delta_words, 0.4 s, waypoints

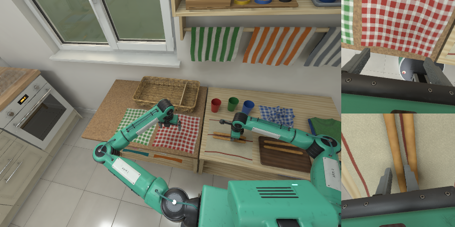R 305 988 491, 0 100 0, 25 0 97, 26. L -97 853 512, 0 100 0, 97 0 -23, 110. Base. Camera 1038, -9 80 59, 99 11 0

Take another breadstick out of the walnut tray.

R right 147 up 31 near 43 tipaway 0 open 3 L right 0 tipaway 0 B500500500
